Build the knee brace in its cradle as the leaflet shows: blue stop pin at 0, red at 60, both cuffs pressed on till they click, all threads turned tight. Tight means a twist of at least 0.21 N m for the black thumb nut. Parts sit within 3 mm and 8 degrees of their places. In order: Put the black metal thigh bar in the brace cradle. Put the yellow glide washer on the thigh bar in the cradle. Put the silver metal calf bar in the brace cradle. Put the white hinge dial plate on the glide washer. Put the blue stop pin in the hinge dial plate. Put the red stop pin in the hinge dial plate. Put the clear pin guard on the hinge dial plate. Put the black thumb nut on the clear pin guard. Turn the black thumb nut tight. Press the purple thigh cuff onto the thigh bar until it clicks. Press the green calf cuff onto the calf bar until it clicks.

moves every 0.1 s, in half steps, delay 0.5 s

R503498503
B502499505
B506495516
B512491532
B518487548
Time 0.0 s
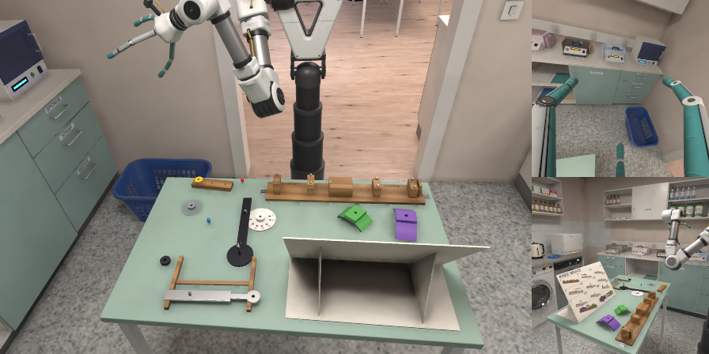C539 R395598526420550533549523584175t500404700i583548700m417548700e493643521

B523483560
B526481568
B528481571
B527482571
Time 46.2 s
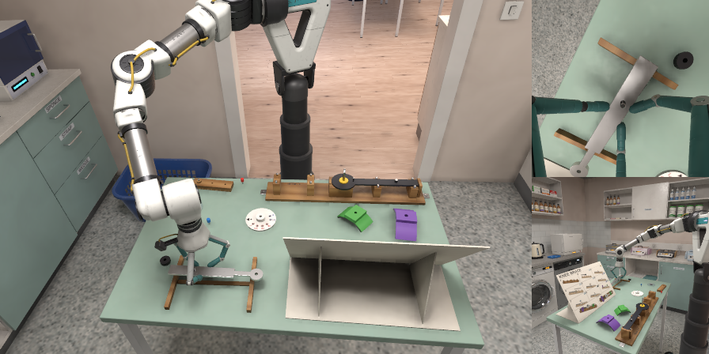C539 R445710403499600498507502600033t500474667i518512666m482512667e412593472

R562462623
R565462620502502496500i500494499m501494497
R572462618
R578464616501502498500e492492508
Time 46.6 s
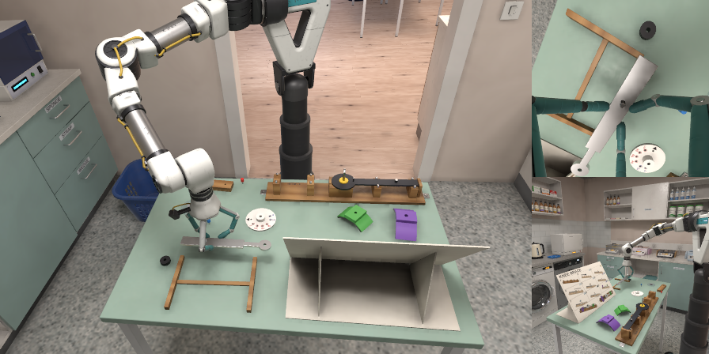C539 R451705423500600498508502600033t500474667i518512666m482512667e401587481

R584466612e503492493
R588466608501500498500
R593466601501500498500
R596468598501500498500
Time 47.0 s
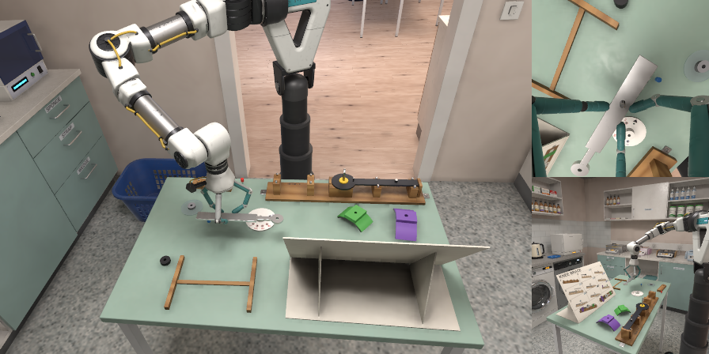C539 R461699442502600498508502600033t500474667i518511666m482512667e395585488

R602470594
R605472591501502498500
R609474586e580520427
R614476581e593522421
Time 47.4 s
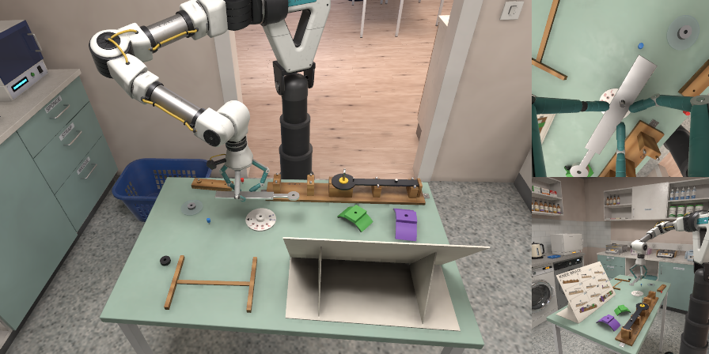C539 R472695457503600497509502600034t500474667i519511666m482512666e396584487

R618480577501500498500e611526420
R617486572e617532425
R600504561501500498500t500509496m500494499e608536443
R579516545e583534461
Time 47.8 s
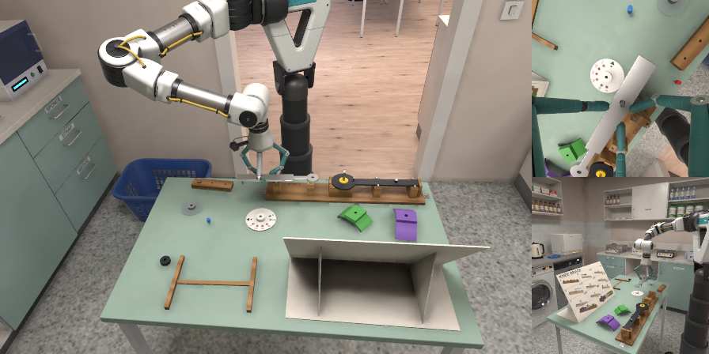C539 R488690471503600497509502600034t500474667i519511666m482512666e403586478

R549518529
R524512516
hold
R503500503499500497500
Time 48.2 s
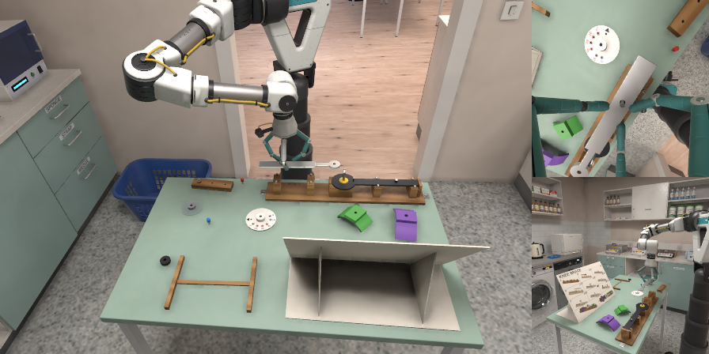C539 R506687483504600498510502599034t500474667i519511666m482512666e421591464

R501498503
hold
hold
hold
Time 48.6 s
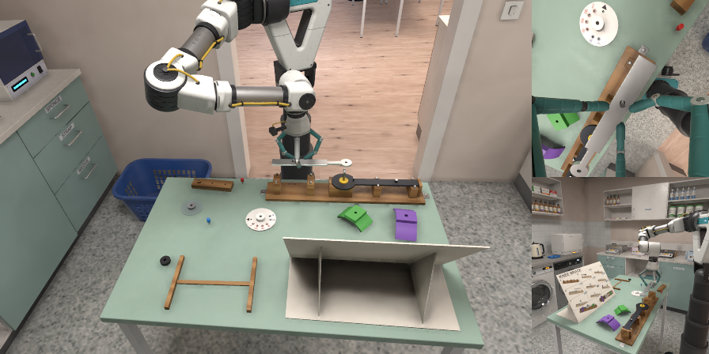C539 R517690489504600498510502599034t500474667i519511666m481511667e434596459

hold
hold
hold
R502498501
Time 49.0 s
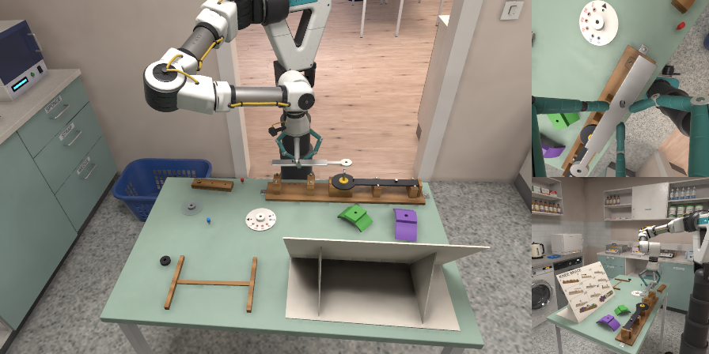C539 R517690489505600498510502599034t500474667i519511666m481511667e433596459

R502500501
hold
Ri500495500
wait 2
R498512506492500503500
R496522509487500505500
R496522509487500505500
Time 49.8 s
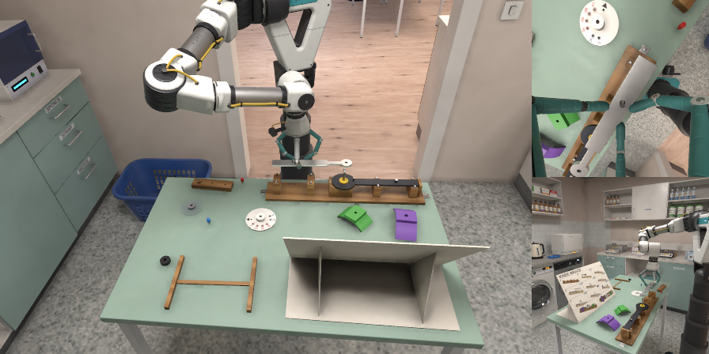C539 R517690488505600498510502599034t500474667i519511666m481511667e433596459

hold
R500504504
hold
hold
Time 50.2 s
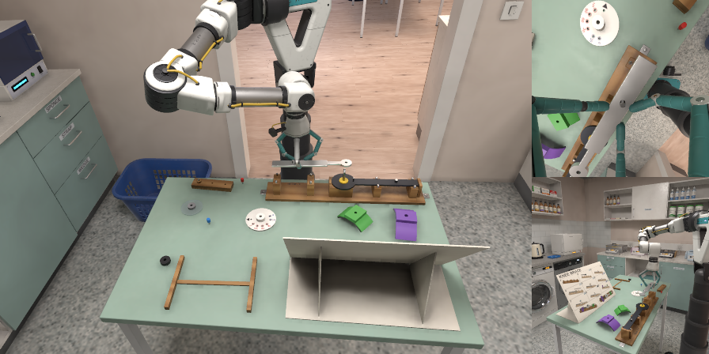C539 R516691488505600496510504599034t500474667i519511667m481511667e434596459

hold
hold
hold
hold
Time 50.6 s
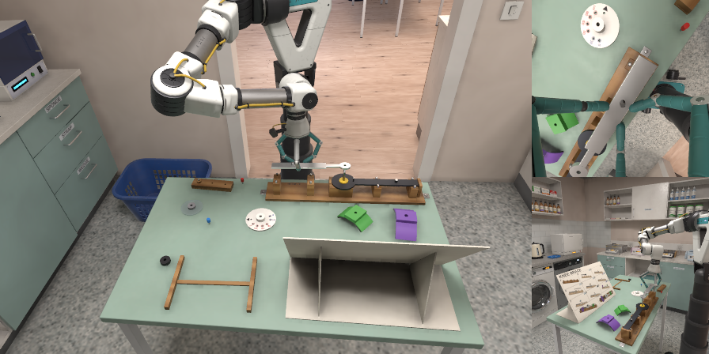C539 R516694489503600491510508599034t500474667i519511667m481512667e437599458

R502500501506500500500
R502504501512500503500
R501510498513500501500
R502514501
R501512503
R500506504
hold
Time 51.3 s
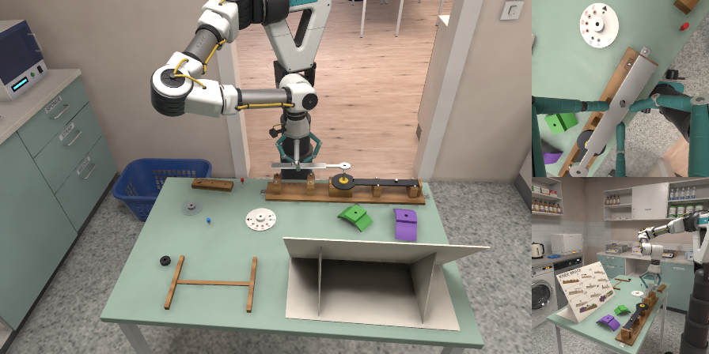C539 R516694489502600493510507599034t500474667i519511667m481512667e437599458

hold
hold
hold
hold
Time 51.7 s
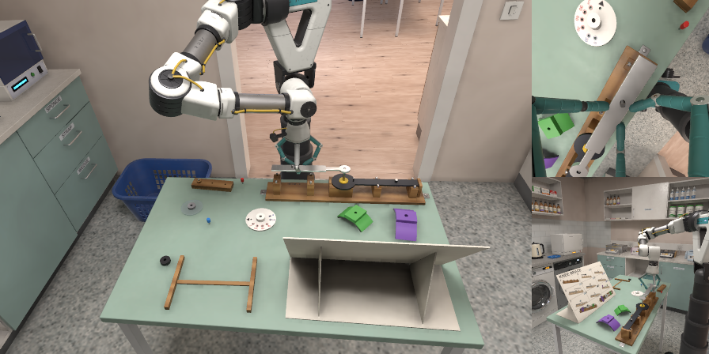C539 R516696489502600498510502599034t500474667i519511667m481512667e436599459

R501512503
R501526503502500501500e499506502
R501536503
R502540501502500501500
R501536503
R501530503
R501524503
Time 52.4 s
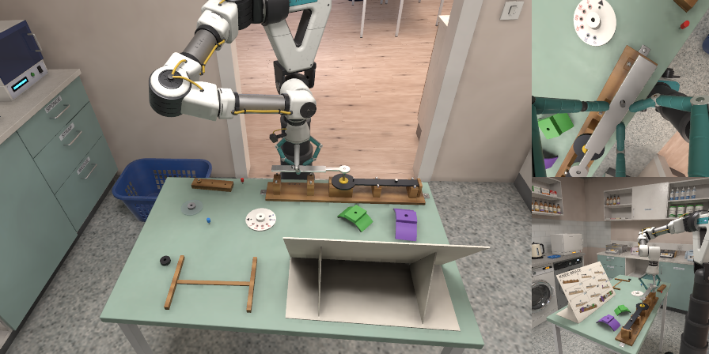C539 R516697489502600498510502599034t500474667i519511667m481512667e436600459

R501518503
R501512503
hold
hold
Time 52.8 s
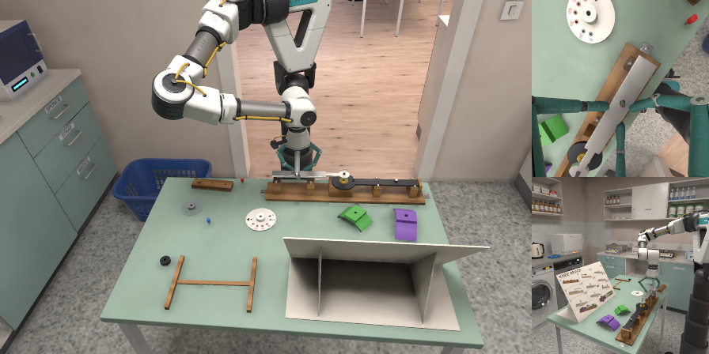C539 R516703489502600499510501600034t500474667i519511667m481512667e437602459

hold
hold
hold
hold
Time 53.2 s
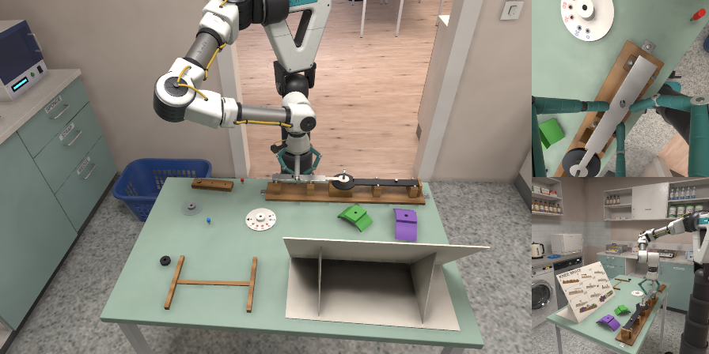C539 R516707489502600499510501600034t500474667i519512667m481512667e437604460

Rt500505497i499497499m500497499
Rt500501500i499500500m501500500
Rt500499500i501500500m499500500
Rt500498500i502500500m498501500
Rt500498500i503501500m497501500
Rt500498502i504501500m497501500
Rt500498504i504501500m497501500
Rt500499500i502501500
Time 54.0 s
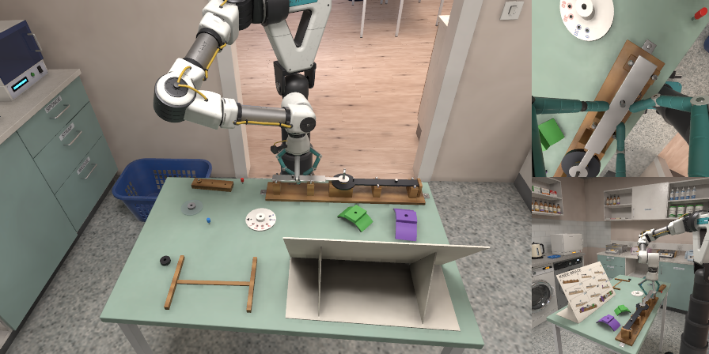C539 R516707489502600499510501600035t500473667i518512667m481512667e437604460

R501494503t500501498
R501488503t500501497i502501500m498501500
R503472503
R503456503
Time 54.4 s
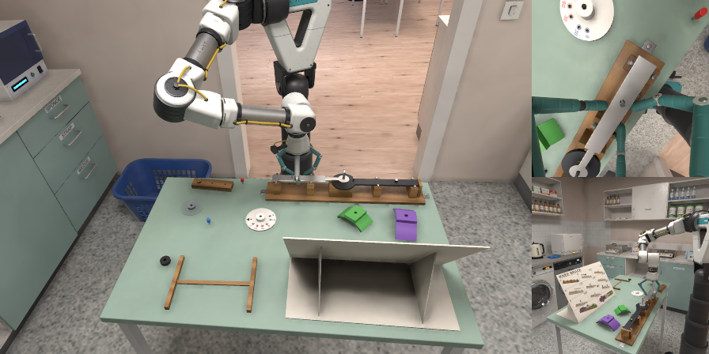C539 R516707489502600499510501600041t500470668i521513667m478514667e437604460

R501438503m499500500
R501424503e487458495
R501420503502500501500
R501426503
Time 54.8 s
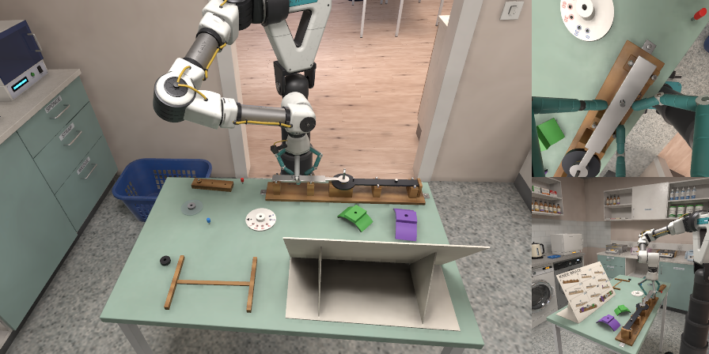C539 R516707489502600499510501600044t500470668i524514667m476514667e437604460

R501446503
R500468504
R501484503
hold
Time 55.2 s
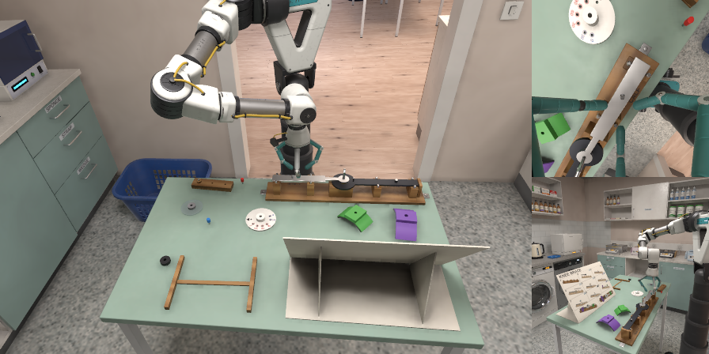C539 R516699489502600499510501599046t500470667i525515667m475515667e436600459

hold
hold
hold
hold
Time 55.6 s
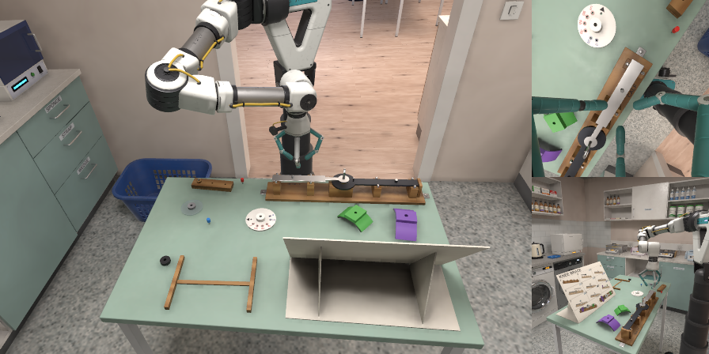C539 R516690489502600500510500600046t500470667i525515667m475515667e435595458

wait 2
Rt500497504i503501504m497501504
Rt500482518i514508518m486508518
Rt500459529i535520529m465520529
Rt500446525i542524526m458524526
Rt500458512i534520513m466520513
Ri523513503m478513503
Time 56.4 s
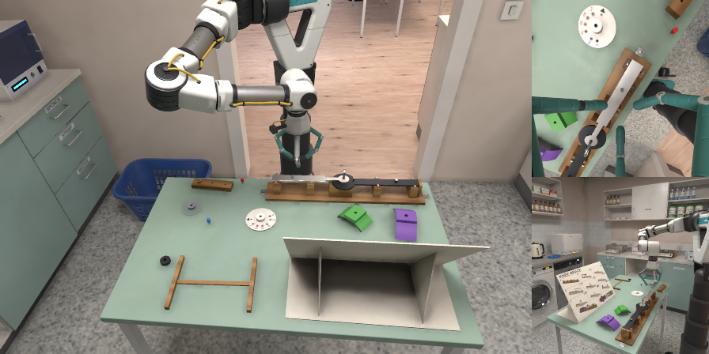C539 R516689489502600500510500600046t500470667i525515667m474515667e435595458

Rt500492500
hold
hold
R493494495498502499500t500507500i495497500m505497500
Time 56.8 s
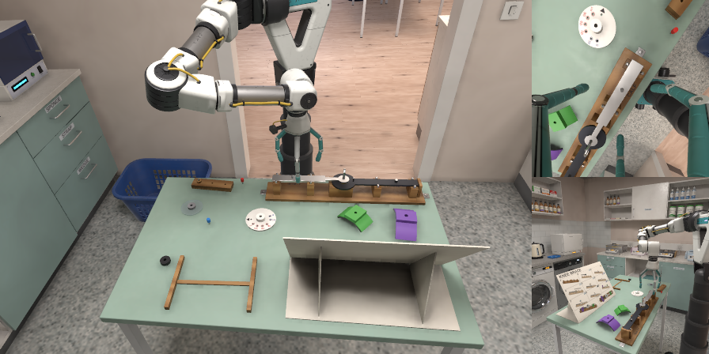C539 R516689489502600500510500600146t500417699i568539699m432539699e435595458

R483488484496504498500t500512500i490494500m510494500
R467488471492510494500t500511500i490495500m509495500
R453492461484516491500t500511500i491495500m509495500
R443498455479522489500t500511500i491495500m509495500
R440502451474526489500t500511500i491495500m509495500e407482553
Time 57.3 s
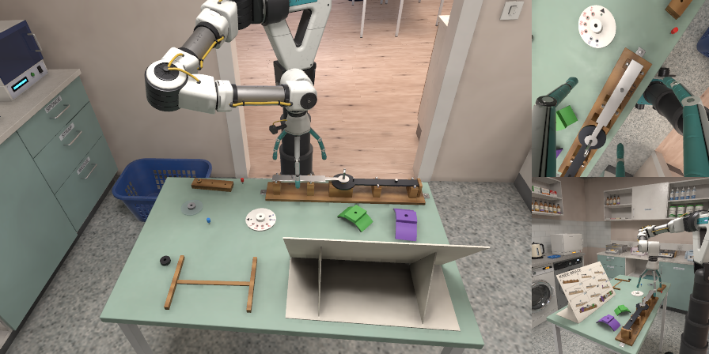C539 R516689489502600500510500600175t500403700i584548700m417548700e435595458

R441506450476528490500t500511500i491495500m509495500e418480553
R443508449482530492500t500511500i491495500m509495500
R444510447489532495500t500511500i491495500m509495500
R446514447494534498500t500511500i491494500m509495500
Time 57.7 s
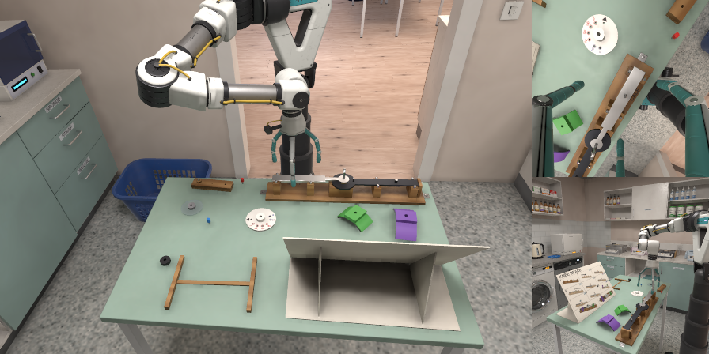C539 R512687485504600496514503599152t500418700i572542700m428541700e428593461

R447518446500534500500t500511500i491494500m509494500
R447522446504532500500t500511500i491494500m509494500
R449526445514532502500t500512500i490495500m510494500
R451532445520530504500t500512500i490495500m510495500
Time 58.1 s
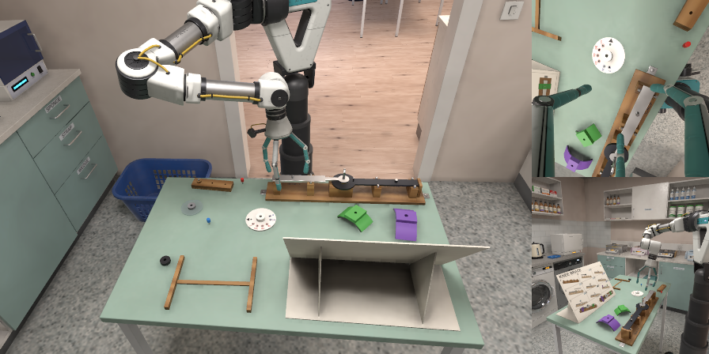C539 R502688476508598483529514595124t500433700i560535700m440535700e415590469

R456542449526528504500t500512500i490494500m510494500
R461550454526524504500t500512500i490494500m511494500
R471560466523520503500t500512500i489494500m511494500
R481560479516516502500t500506500i489494500m511494500e512516492
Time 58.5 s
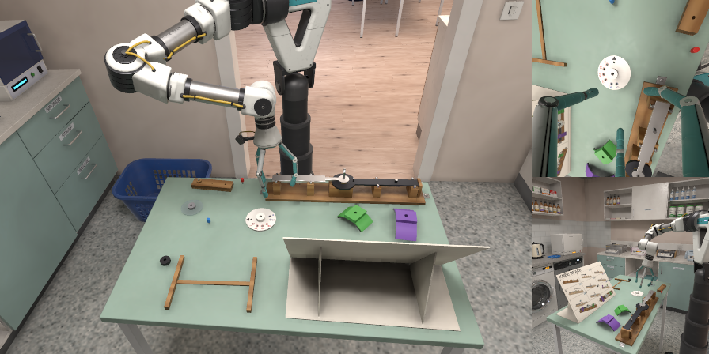C539 R493691467505598480546515588096t500448700i548528700m452528700e407589475

R491546490t500504500i495497500m505497500e513510490
Ri495497500m504497500e507502494
R500508500t500509498i491495497m509495497
Rt500501500i498499500m502499500
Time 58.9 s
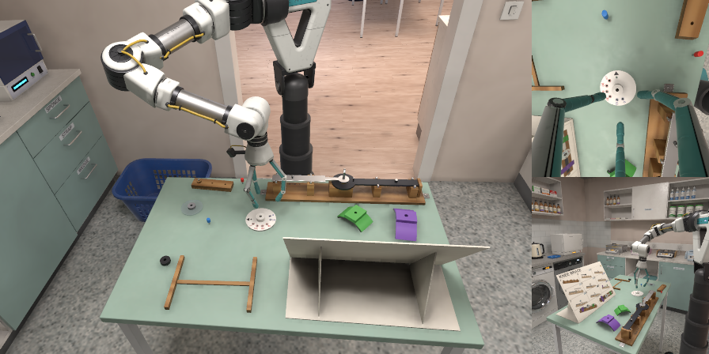C539 R486697460502600490558507582070t500462700i537522700m463521700e404589478

Ri501500500
hold
Rm499501500
hold
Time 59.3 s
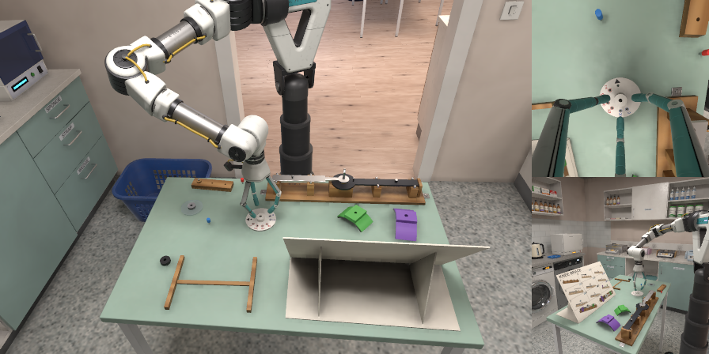C539 R483706457500600500564500577047t500471700i527515700m474515700e407591476

hold
R503510503
R503522503
R503530503502500501500
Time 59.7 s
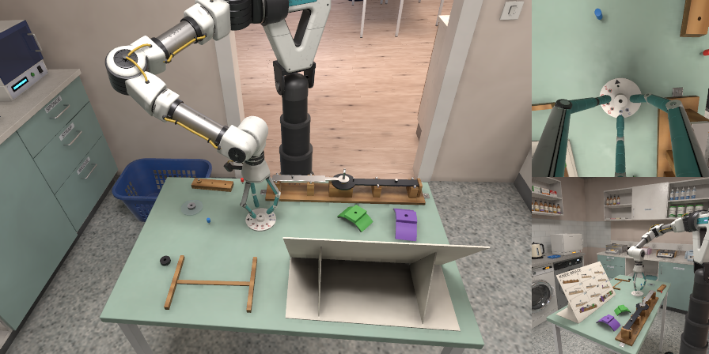C539 R482706457500600500564500577042t500473700i524514699m476514700e407591476

R501528503
R501526503
R501522503
hold
R502506501
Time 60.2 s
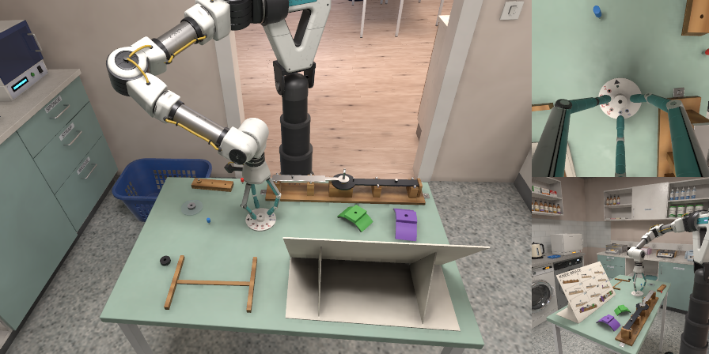C539 R483708457500600500564500577042t500473700i524514699m476514700e407592475

hold
Rt500504500i498499500m503498500
Rt500506500i496498500m504497500
Rt500506500i496498500m504497500
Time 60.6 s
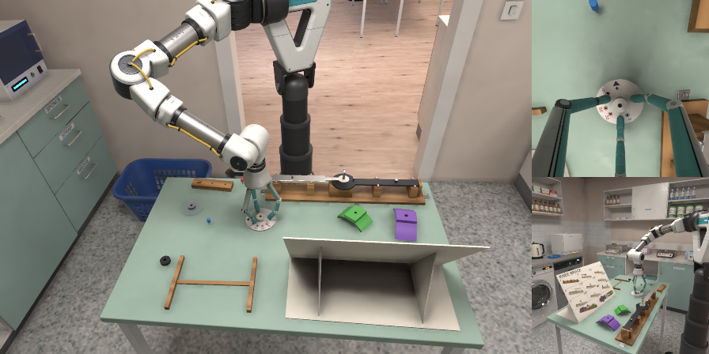C539 R483712457500600501564500577042t500473700i524514699m476514700e409594475

Rt500506500i496498500m504497500
Rt500506500i496498500m505498500
Rt500506500i496498500m505498500
Rt500501500i499500500m505497500
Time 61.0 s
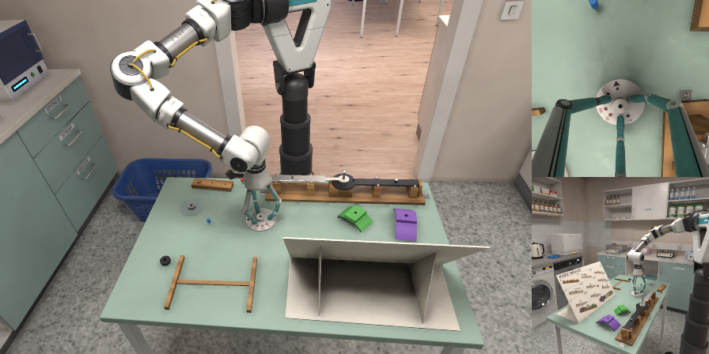C539 R483713457500600501564500577039t500475700i523513699m478513700e409595474

Rt500508497i491494497m509494497
Rt500515494i481489493m518489492
Rt500519493i477486491m522487490
Ri477487491
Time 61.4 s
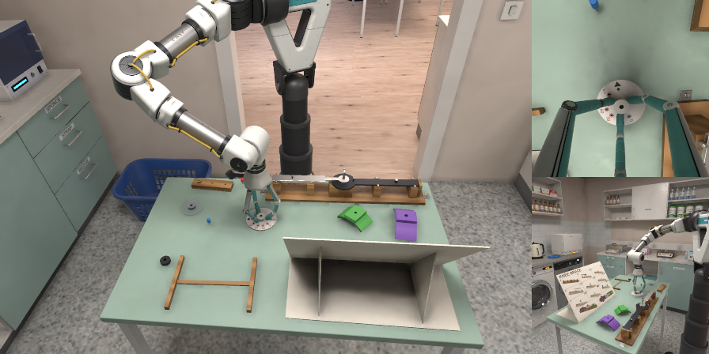C539 R483713457500600501564500577028t500482700i519511699m482510700e409595474

Ri477486491m522486491
Ri476486490m522486490
Rm523485490
Rt500518494i475486490
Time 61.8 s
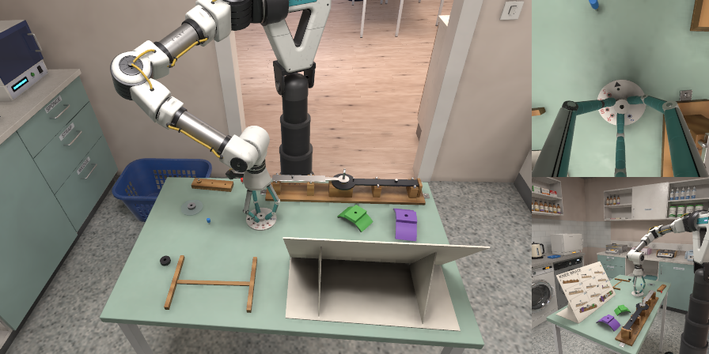C539 R483713457500600501564500577024t500484699i518511699m484510699e409595474

Rt500519493m524485489
Ri474485489
R503494503m525485489
R506472502500490500500
R514448503500476500500
R534424507498450499500
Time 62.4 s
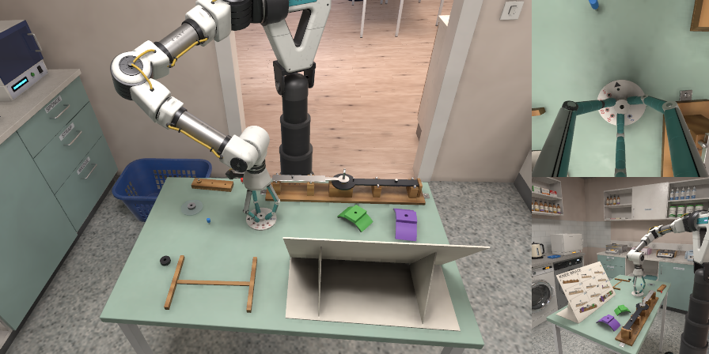C539 R483714457500600501564500577023t500485699i518511699m484509699e409595474

R552414515500428500500
R571416521500412500500
R581426525500402500500e544480462
R584438526500398500500e552482457
R582448527500398500500e560482455
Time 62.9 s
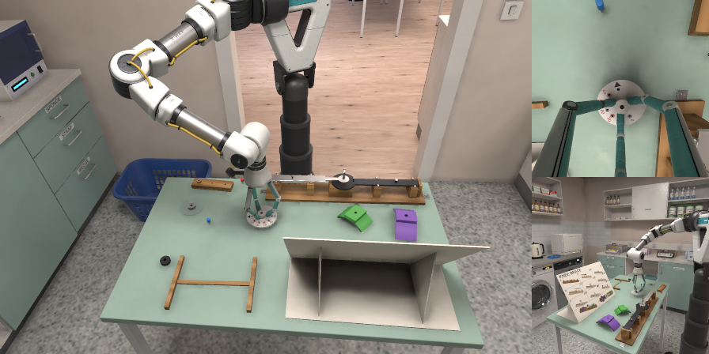C539 R484709457500600501559500581023t500485699i518511699m485510699e409593475

R580454531500398500500
R578460530500398500500
R578462532500398500500
R578466532500398500500
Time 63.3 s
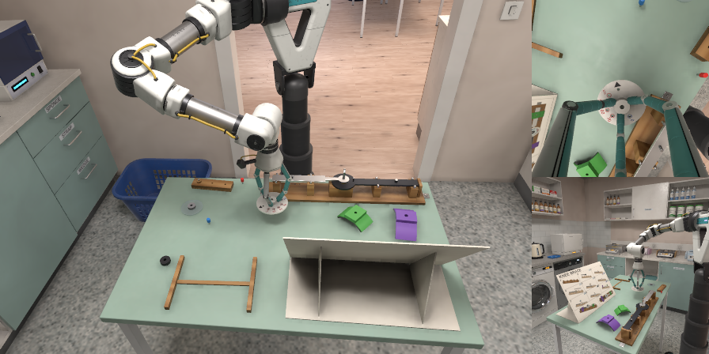C539 R493698459500600500523500597023t500485699i518511699m485510699e412590471

R577468534500398500500e571486464
R577470534500398500500e575484466
R579472535500398500500e574484468
R578474536501398498500e581484473
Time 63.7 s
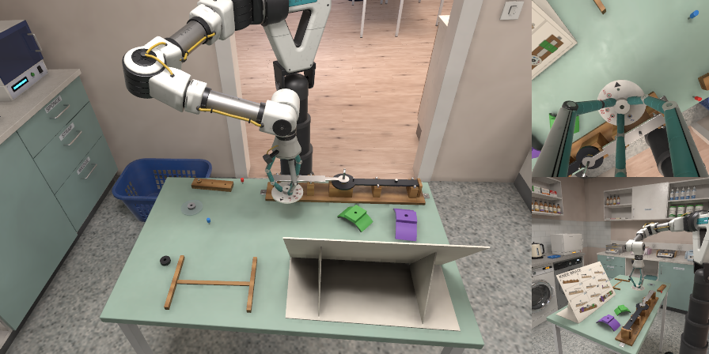C539 R507690463500600500461500592023t500485699i518511699m485510699e423588463

R580476537501398498500e582488475
R581478540501398498500e587486478
R586480544500398500500e589492478
R589480546500398500500e598490482
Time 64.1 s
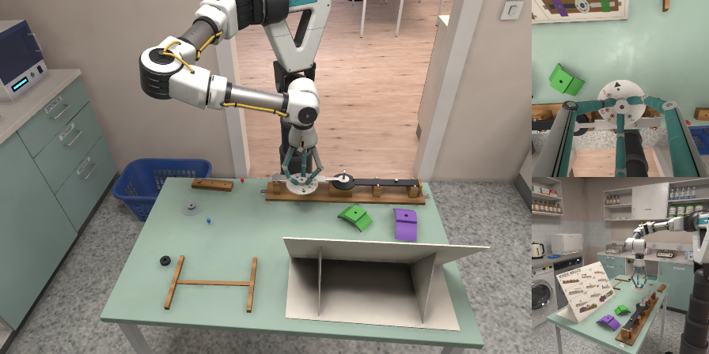C539 R519685468500600500418500557023t500485699i518511699m485510699e435586457

R596484550500398500500
R598492551501402498500
R587510547501418498500
R569526537501438498500
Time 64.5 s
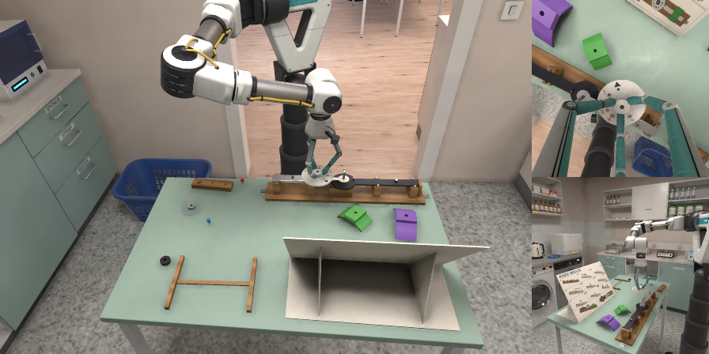C539 R532682473500600500400500504023t500485699i518511699m485510699e449584452

R541526526499462497500
hold
R508506508
R503500503500498500500
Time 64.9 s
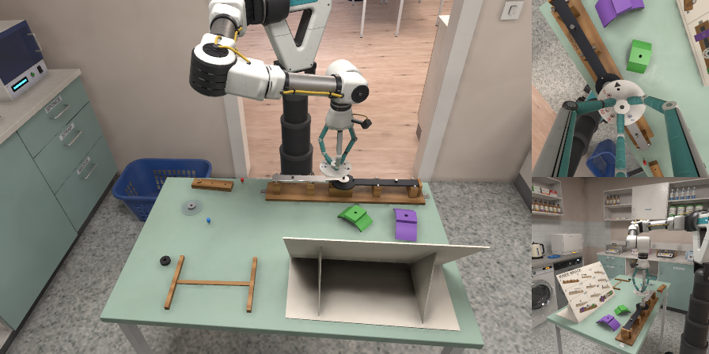C539 R547680480500600501413500451023t500485699i518511699m485510699e466583449

Rt500518494i473485488m526484488
hold
R501498503
hold
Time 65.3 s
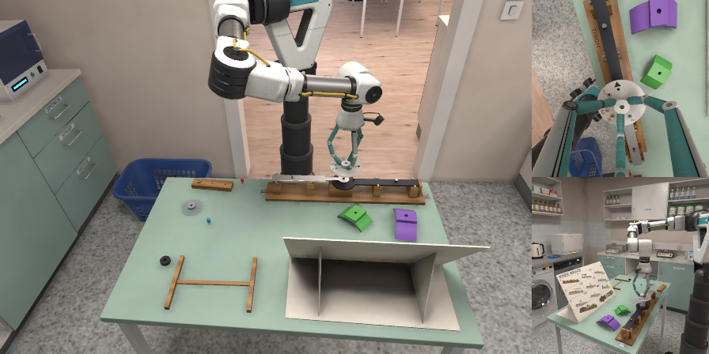C539 R554684484500600500425500434023t500485699i518511699m485510699e476585449

hold
R498504504
R496510505497498501500
R496516505
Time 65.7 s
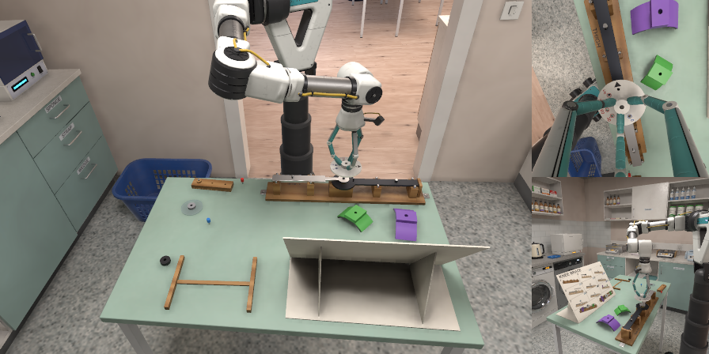C539 R554684484500600501426500433023t500485699i517511699m484509699e477585449

R498516504
hold
hold
R501500503
hold
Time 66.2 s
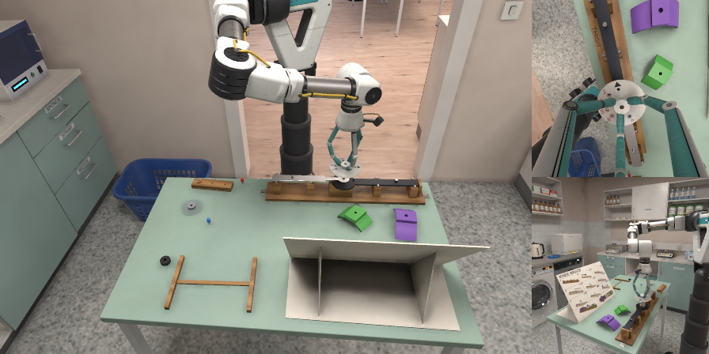C539 R553685484500600500426500433023t500485699i517511699m484509699e477586449

hold
Ri474484489m527485488
hold
hold
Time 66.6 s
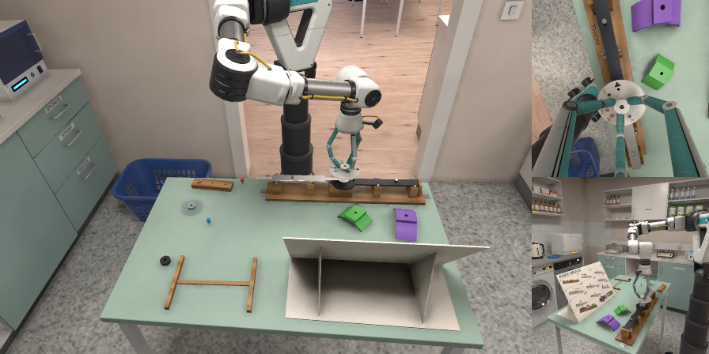C539 R553687484500600500426499433023t500485699i517511699m484509699e477587449

R501514503
R501530503
R501542503
R501542503
R501536503
R501530503
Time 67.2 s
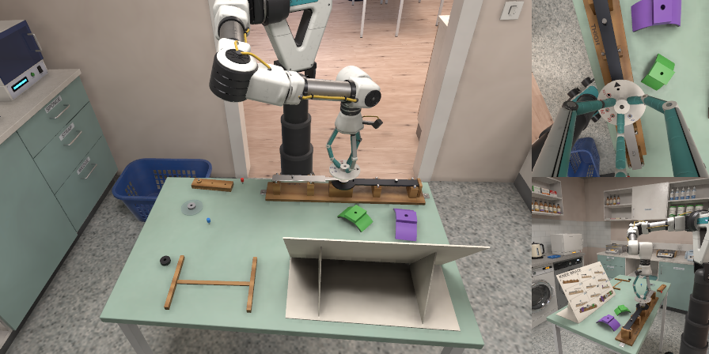C539 R553687484500600500426499433023t500485699i518510699m485510699e477587449

R501518503
hold
hold
hold
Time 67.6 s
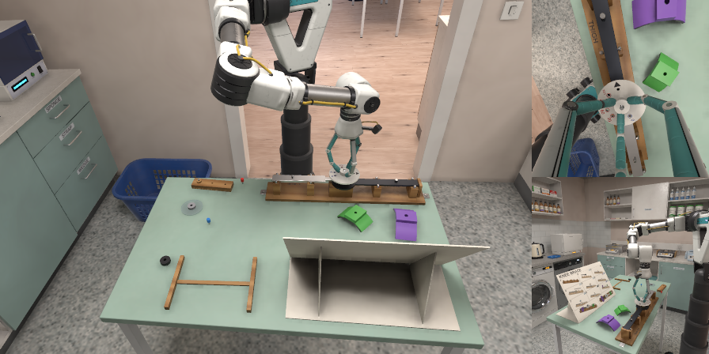C539 R553692484499600500426499433023t500485699i518510699m485510699e478590450

hold
hold
hold
Rt500509497i486493495m513492495
